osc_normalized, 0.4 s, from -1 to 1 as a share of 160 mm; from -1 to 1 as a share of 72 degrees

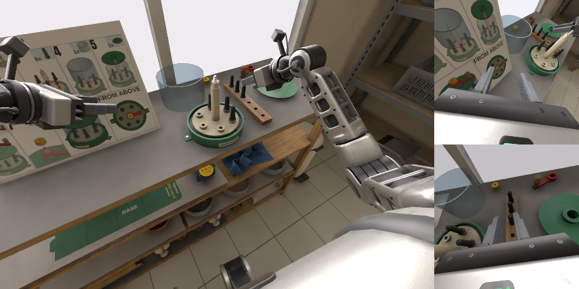R 579 -339 98, 78 18 -60, 23 -97 -1, 29. L 532 83 156, 52 -63 -57, -77 -64 0, 52. Base. Head -23 49. Camera 112 -30 415, 60 -25 -76, -39 -92 0

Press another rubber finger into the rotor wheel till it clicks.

[0.020, -0.022, -0.033, 0.001, 0.002, -0.007, 0.48, 0.000, 0.000, 0.000, 0.000, 0.000, 0.000, 0.06, 0.000, 0.000, 0.000, 0.000, 0.000]
